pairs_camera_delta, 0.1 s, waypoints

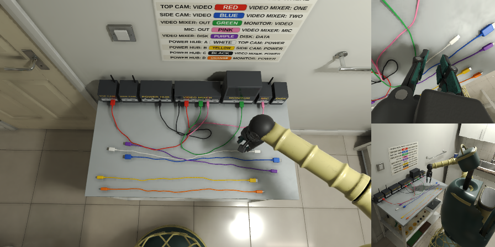R 258 85 1060, 0 32 95, 49 83 -27, 31. Base. Camera 1119, 0 -33 -94

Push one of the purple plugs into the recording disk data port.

position x=+66 y=+56 z=-19 rotation rx=-0.5 ry=+6.9 rz=+20.2 | base forward=+0 left=+0 turn_left=+0.0
